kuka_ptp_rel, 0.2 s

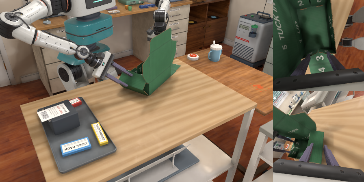R joints 89 71 -122 121 40 -13 91, 471 -183 93, 54 56 -62, 5 -76 -64, 46. L joints 76 28 -85 93 78 -89 -23, 472 105 81, 1 0 -100, -100 -4 -1, 73. Torso joints 370. Base. Camera 1142 -991 695, -51 67 -54, 80 60 -1

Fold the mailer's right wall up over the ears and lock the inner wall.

R: PTP_REL {A1 -6.64, A2 -1.77, A3 6.02, A4 -0.14, A5 -5.76, A6 -2.23, A7 4.81}
L: GRIP(73.6)
